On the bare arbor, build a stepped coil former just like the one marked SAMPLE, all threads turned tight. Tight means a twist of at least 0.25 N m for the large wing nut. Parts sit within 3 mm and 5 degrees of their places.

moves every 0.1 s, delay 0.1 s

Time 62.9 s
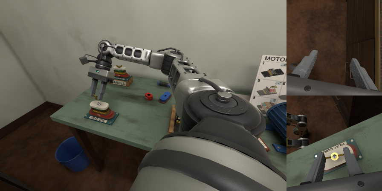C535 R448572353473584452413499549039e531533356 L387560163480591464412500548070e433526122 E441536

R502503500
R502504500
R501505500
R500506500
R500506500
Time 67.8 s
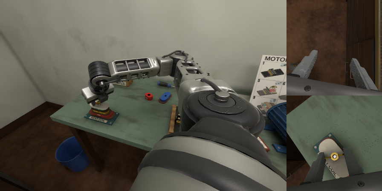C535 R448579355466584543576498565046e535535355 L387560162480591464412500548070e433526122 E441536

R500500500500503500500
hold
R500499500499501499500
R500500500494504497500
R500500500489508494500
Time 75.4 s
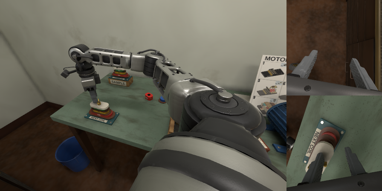C535 R443581363501600499457501590044e515534355 L387560163480591464412500548070e434527122 E441536

R517500500500484500500
R513500492499484500500
R508500486500484500500e510498501
R502500482500484499500e501497500 Le500500500
R493501479500484499500e491499499
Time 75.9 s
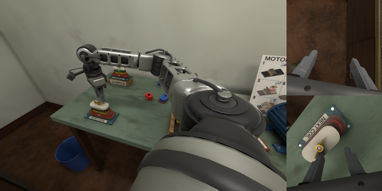C535 R449581360500600501431500573043e521534355 L387561162481591464412500548070e434527122 E441536

R486501480499484499500e484501498
R482500482499484500500e482499498
R491499490500488500500 Le500502500
R511499501500494500500
R519500506
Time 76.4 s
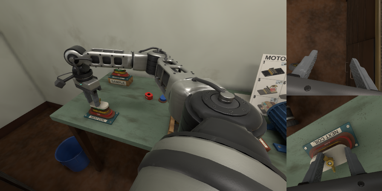C535 R445580352501600500414501552044e518532355 L387560163481591464412500548070e434526122 E441536

R511501504
hold
R500500500
hold
hold
hold
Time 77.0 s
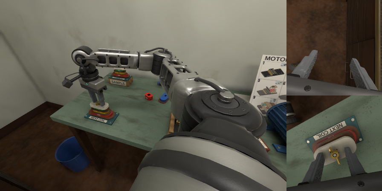C535 R449581354501600500414501552044e520533355 L387560162480591464412500548070e433526122 E441536

R500500500500500500460
R500500500500500500460
R500500500500500500460
R500500500500500500484
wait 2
R501500500500512500500
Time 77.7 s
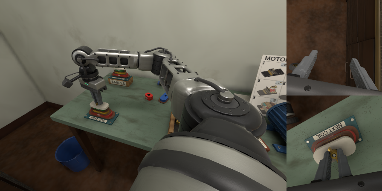C535 R449581354501600500414501552014e520533355 L387560162480591464412500548070e433526122 E441536

R501500500500533500500
R501500500500548500500
R501499500500552500500
R500499500500548500500
R500499500500540499500
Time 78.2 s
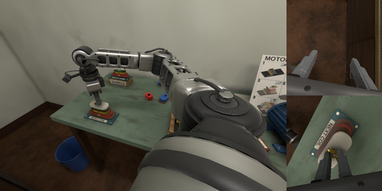C535 R449581354501600500461500592014e520533355 L387560162480591464412500548070e433526122 E441536

R500499500500535500500
R500499500500533500500
R500499500501532500500
R500499500501533500500
R500499500500533500500
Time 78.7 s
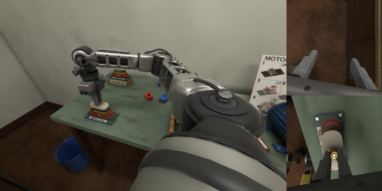C535 R449581354501600500535500594014e520534355 L387560162480591464412500548070e433526122 E441536

R500499500500533500500
R500499500500533500500
R500499500500533500500
R501499500501533500500
R501499500501534500500
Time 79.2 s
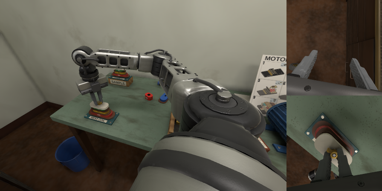C535 R449581354501600500583500556015e520535355 L387560162480591464412500548070e433526122 E441536

R501499500500535500500
R501499500500535500500
R501499500500535499500e498497500
R501499500500535499500
R501500500500531500500
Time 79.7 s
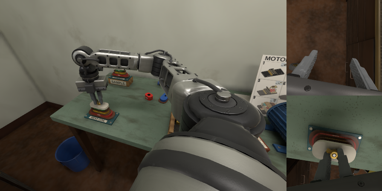C535 R449581354501600500600499504016e520535355 L387560163480591464412500548070e433526122 E441536

R500500500500523500500
R500500500500493500500
hold
hold
hold
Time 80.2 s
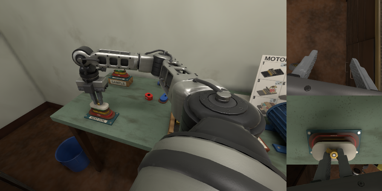C535 R449581354500600500600500491015e520535355 L387560162480591464412500548070e433526122 E441536

hold
R500500500500502499540
hold
hold
hold
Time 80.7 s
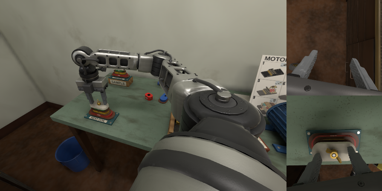C535 R449581354501600500599499490055e520535355 L387560162480591464412500548070e433526122 E441536

hold
hold
R500496500
R500487500
R501478499
R503469497
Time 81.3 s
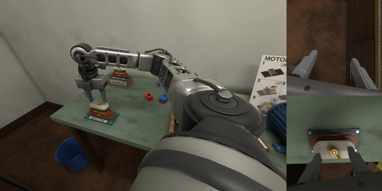C535 R449576353501600500599499489055e519533355 L387560162480591464412500548070e433526122 E441536

R507464493
R513464488
R518468484e511481500
R520474481e515481500
R519481481e516487500
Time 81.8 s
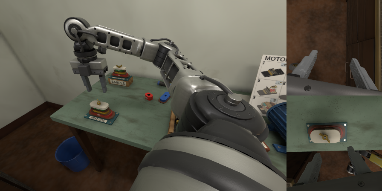C535 R456557346501600500599499489055e524524355 L387560163480591464412500548070e433527122 E441536

R516487485e512489499
R511492490
R505496495
hold
R500500500
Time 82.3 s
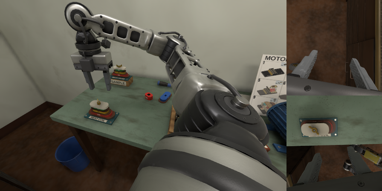C535 R462553341501600500599499489055e528521355 L387560162480591464412500548070e433527122 E441536

hold
hold
hold
hold
hold
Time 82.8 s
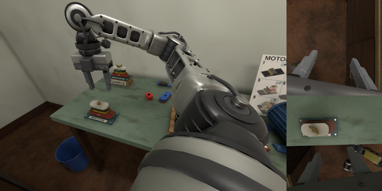C535 R462553341501600500599499489055e528521355 L387560163480591464412500548070e433527122 E441536

hold
hold
hold
hold
hold
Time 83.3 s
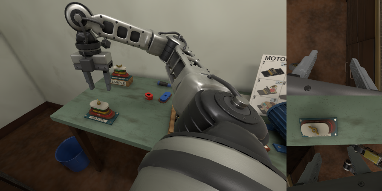C535 R462553341501600500599499489055e528521355 L387560163480591464412500548070e433527122 E441536

done
